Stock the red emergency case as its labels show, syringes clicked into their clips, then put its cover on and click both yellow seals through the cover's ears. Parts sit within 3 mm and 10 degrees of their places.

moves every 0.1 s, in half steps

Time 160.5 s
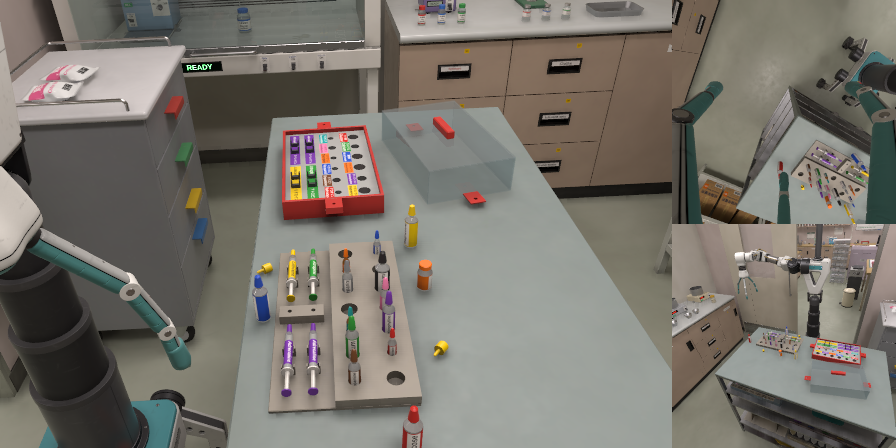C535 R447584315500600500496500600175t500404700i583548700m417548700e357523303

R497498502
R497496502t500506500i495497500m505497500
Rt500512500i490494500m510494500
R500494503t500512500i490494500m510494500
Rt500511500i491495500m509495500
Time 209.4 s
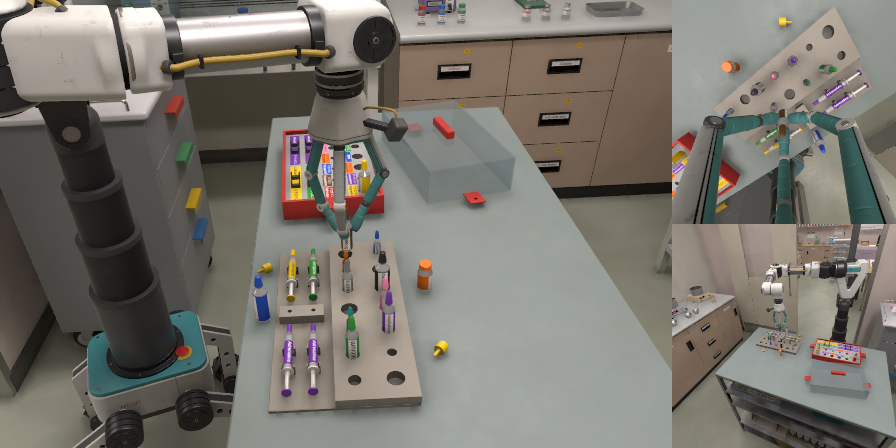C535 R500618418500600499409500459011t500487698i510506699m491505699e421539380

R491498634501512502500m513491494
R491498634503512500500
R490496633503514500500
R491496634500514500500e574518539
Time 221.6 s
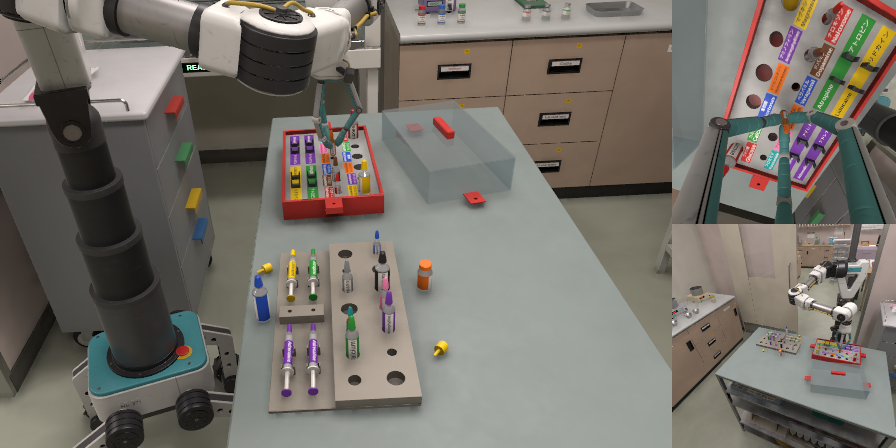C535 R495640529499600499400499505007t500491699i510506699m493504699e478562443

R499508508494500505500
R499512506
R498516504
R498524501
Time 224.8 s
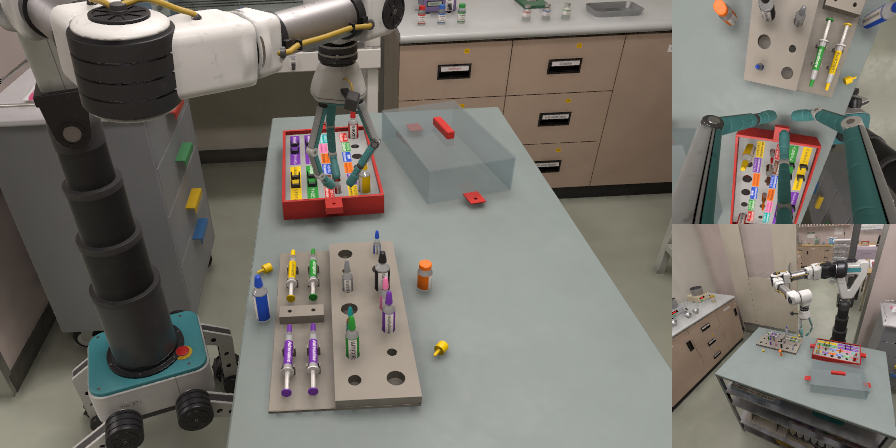C535 R499625461498600499404498528024t500482700i516509699m484510700e446547394

R503496371499514498500
R506496371499514498500
R506496371500512500500
R504498369502512499500
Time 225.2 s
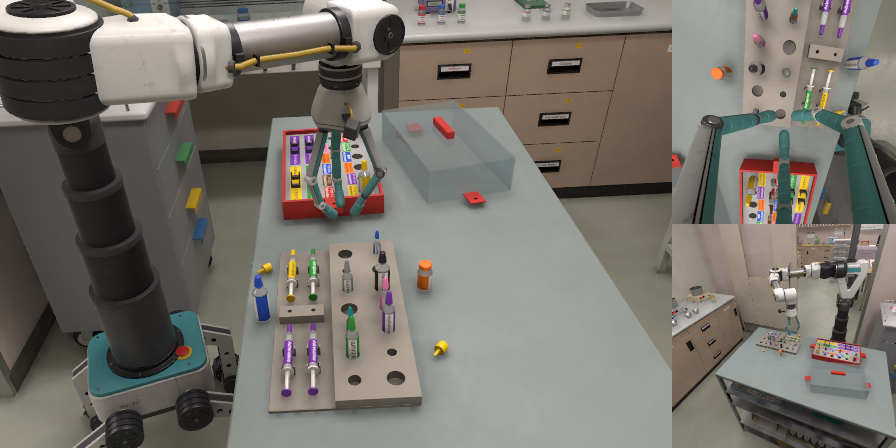C535 R500624438498600499407498536024t500482700i516509699m484510700e432543385

R503496371500512497500
R503498371500512497500
R503498371499514498500
R504502375499512498500
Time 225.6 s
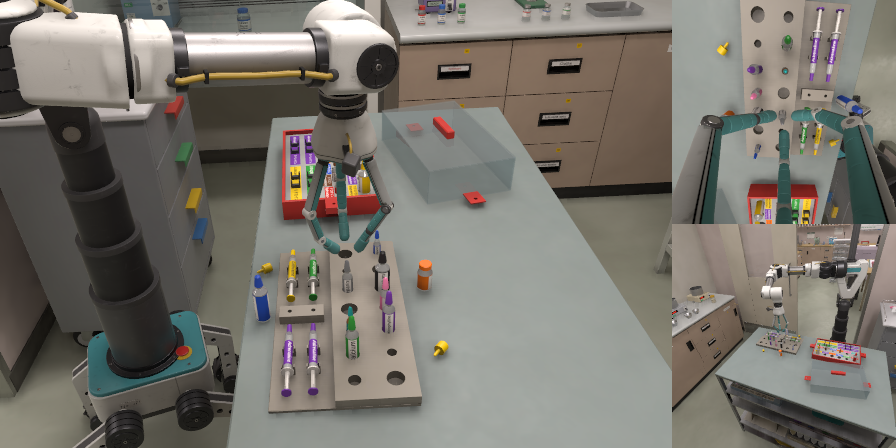C535 R501625415499600500410499543024t500482700i516509699m484510700e421539380

R503528396499510498500
R501554423499508498500
R499568457
R498564481
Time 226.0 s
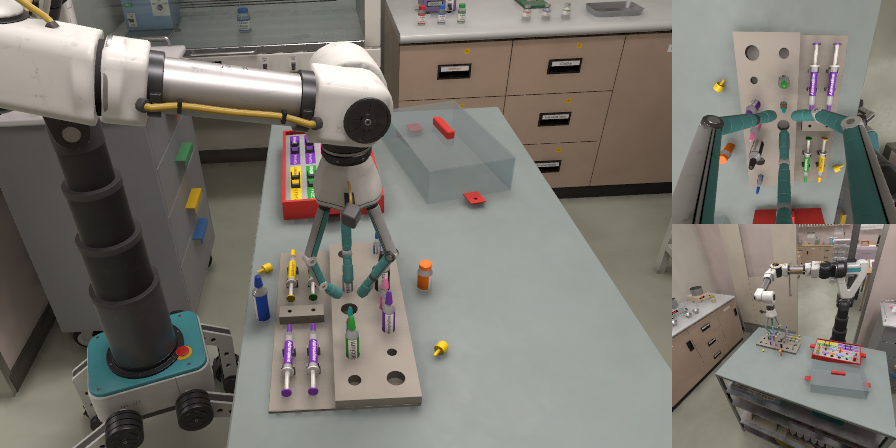C535 R501634402499600500412499547024t500482700i516509699m484510700e418538379

R498540497
R495518504
R497502502
hold
hold
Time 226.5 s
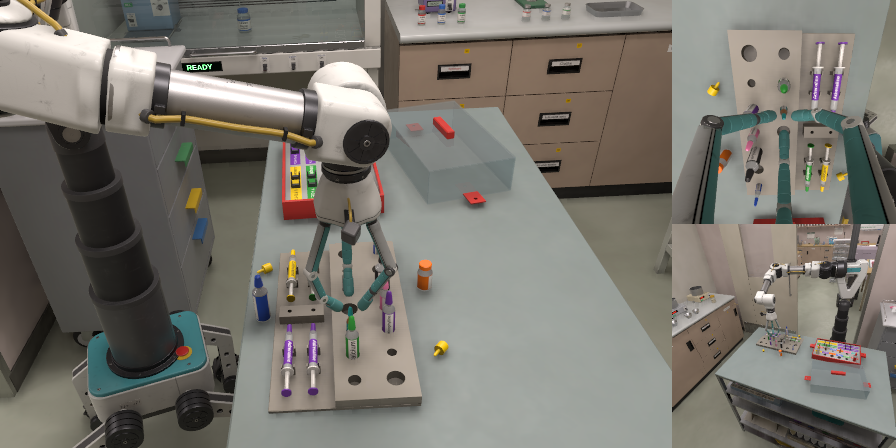C535 R501638402500600500412500547024t500482700i516509699m484510700e419538379

R497518502
R497540502502500499500
R497556502
R497554500
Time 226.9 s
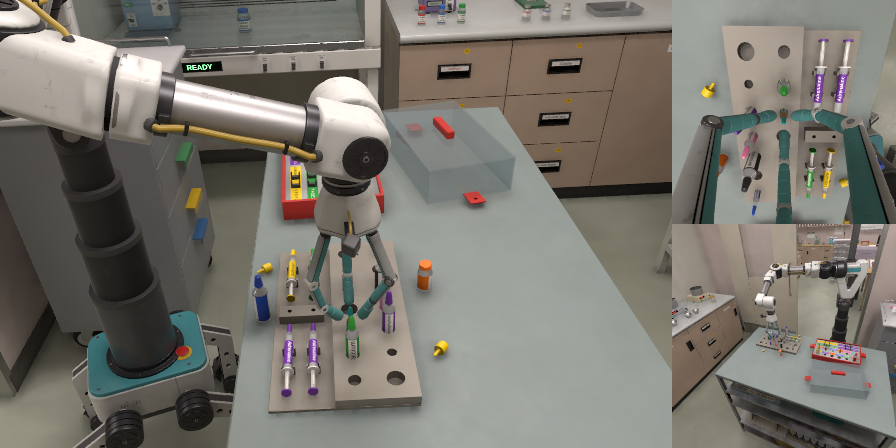C535 R501643402500600500412500547024t500482700i516509699m484510700e420539380

R497536502
hold
R497502502
hold
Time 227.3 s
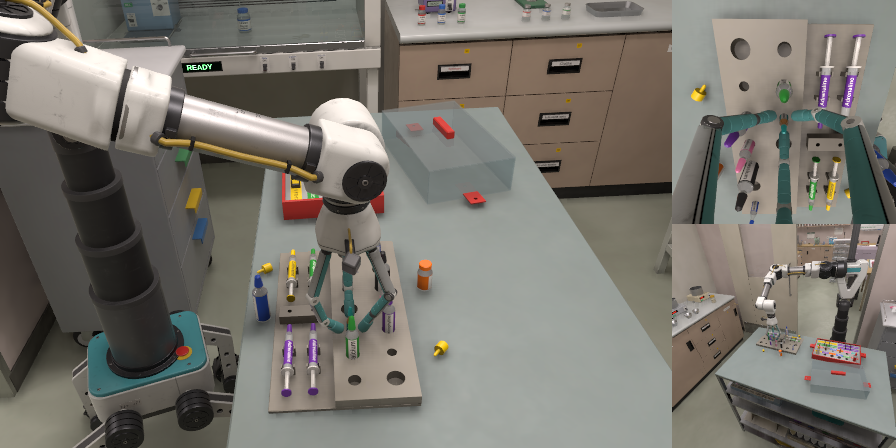C535 R501648402500600500412500547024t500482700i516509699m484510700e421540380

hold
Rt500506500i496498501m505497500
hold
Rt500506500i496498500
Rt500506500i494497500m505497500
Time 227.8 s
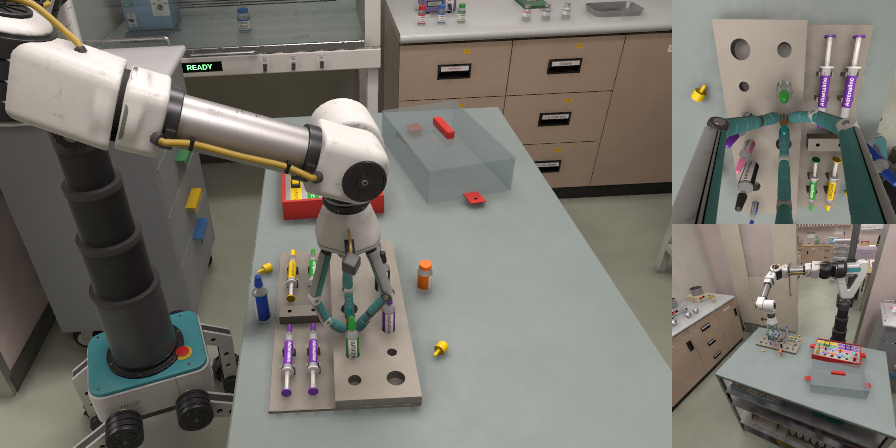C535 R501648402500600500412500547013t500488700i512507700m489507700e421540380

Rt500506500i495497500
Rt500506500i495497500m505497500
Rt500504498i495497497m505497497
Rt500508496i489493495m511493495
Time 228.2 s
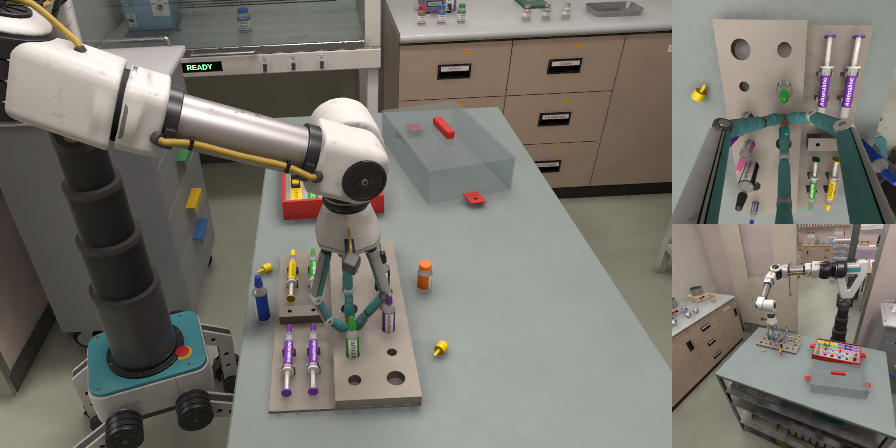C535 R501648402500600500412500547008t500491700i510506700m491506700e421540380

Rt500513494i483490492m517490492
Rm516490493
R497484502
R497464502
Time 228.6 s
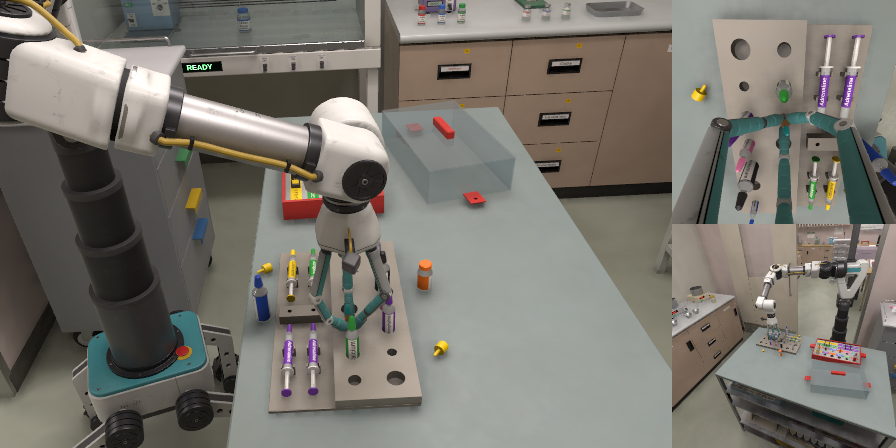C535 R501648402500600500412500547007t500492699i509506700m491506699e421540380

R498432501
R498402501e478492492
R497386515e480494490
R495388539
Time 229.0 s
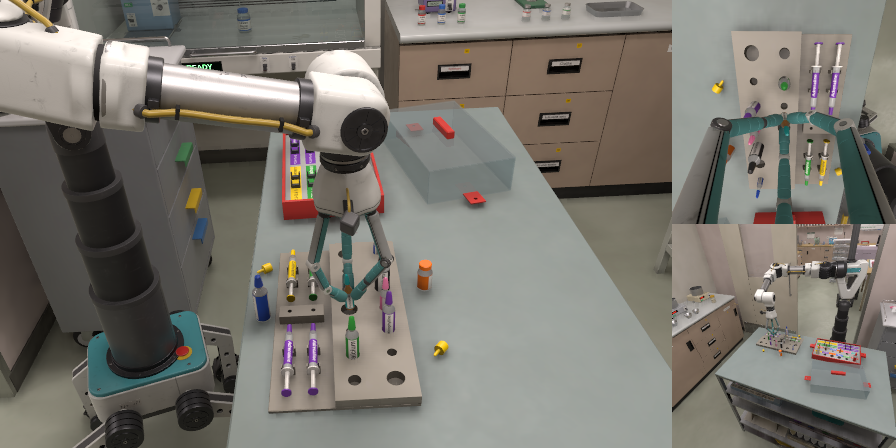C535 R501632403500600501412500547007t500492699i509506700m491506699e417538379

R494412573
R492448603
R492478626
R491492637
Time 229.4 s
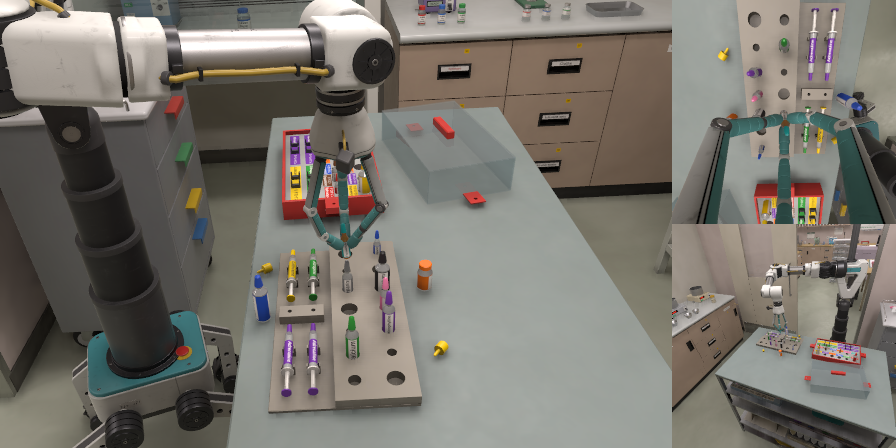C535 R501623420500600500412500547007t500492699i509506700m491506699e420539380

R490496640
R489498638
R489498638
R489498638501500502500t500511496i483491492m516491493
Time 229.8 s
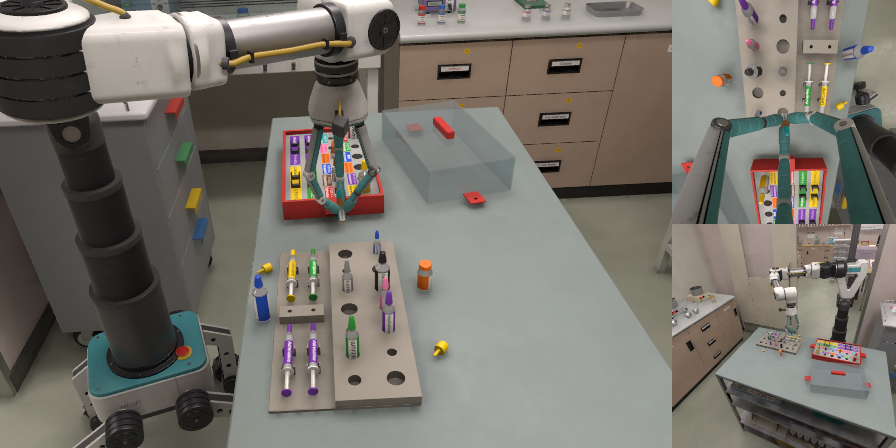C535 R499623444500600500412500547007t500492699i509506700m491506699e431542384

R489498638
R489496638e579524552
R489496638e582516560
R489496638e583516567
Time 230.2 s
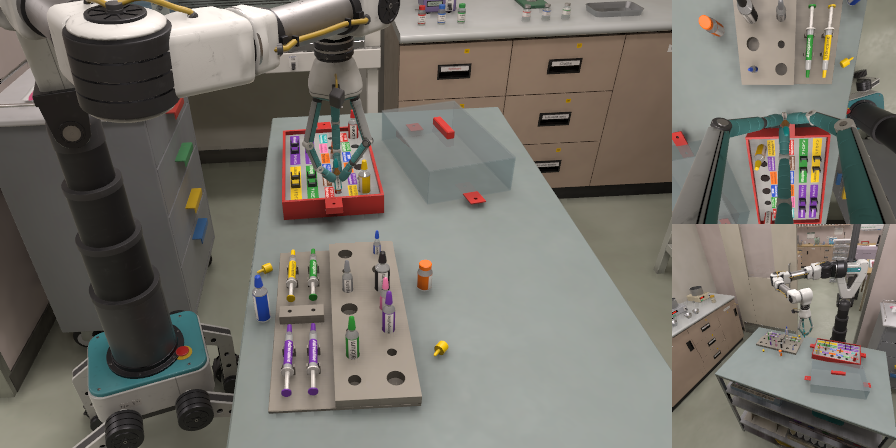C535 R498623468499600500412499547007t500492699i509506699m491506699e446547394

R489498638
R491498637
R489498638
R489496638
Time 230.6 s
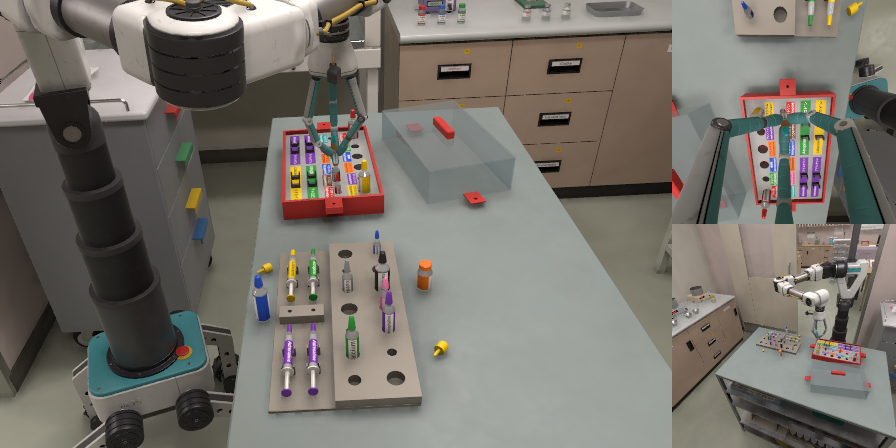C535 R497623491499600500412499547007t500492699i509506699m491506699e461550408

R489496638
R489496638
R489498638
R489498638
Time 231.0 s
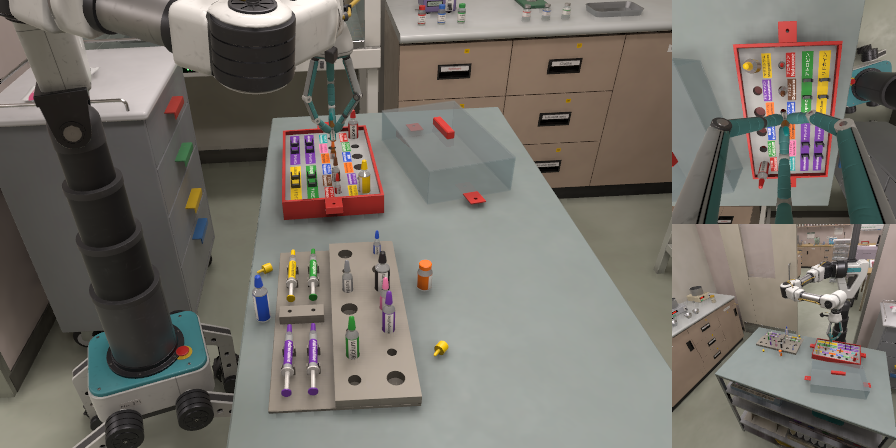C535 R496623515499600500412499547007t500492699i509506699m491506699e473554427

R489498638
R489498638e540504619
R491500637
R489504635i483492493m517492493
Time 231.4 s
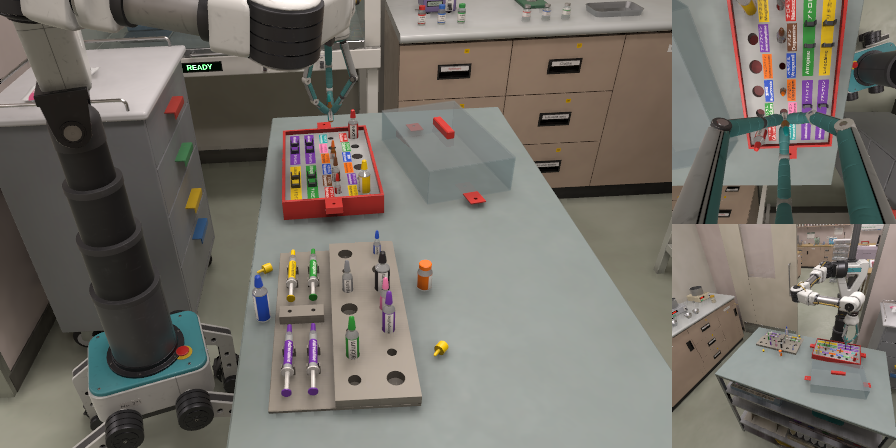C535 R495623539499600500412499547007t500492699i509506699m491506699e481555449

R490526617
R491558586
R494580548
R496580518
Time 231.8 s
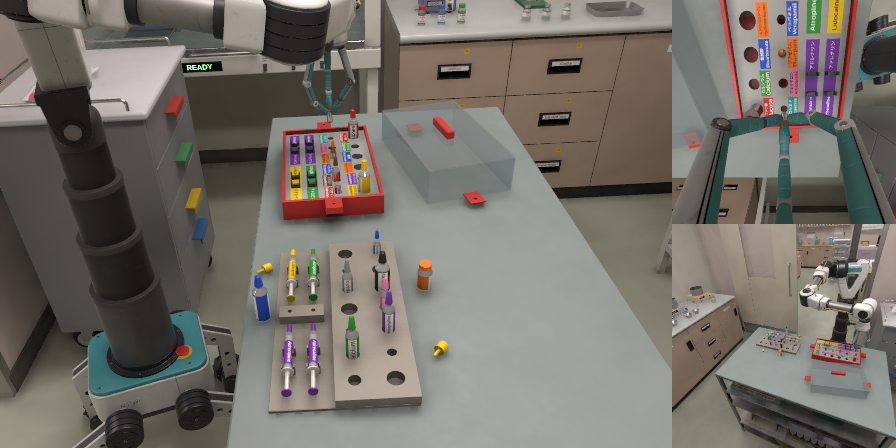C535 R494631553499600500412499547007t500492699i509506699m491506699e483559464

R497560505
R496532501
R496512501
R498500501499500498500
